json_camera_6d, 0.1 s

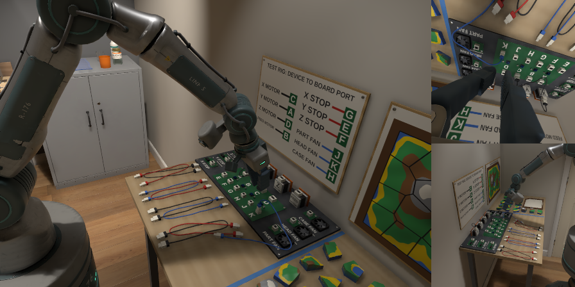R 122 110 827, 28 72 63, -47 -47 75, 16. Base. Camera 628, 5 -87 -49
{"arm": {"position": [0.122, 0.110, 0.827], "rotation": [-0.838, 0.505, -0.207, -0.469, -0.472, 0.747], "gripper": 0.016}, "base": [0.000, 0.000, 0.000]}

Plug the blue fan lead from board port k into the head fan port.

{"arm": {"position": [0.121, 0.108, 0.825], "rotation": [-0.847, 0.487, -0.213, -0.461, -0.473, 0.751], "gripper": 0.029}, "base": [0.000, 0.000, 0.000]}
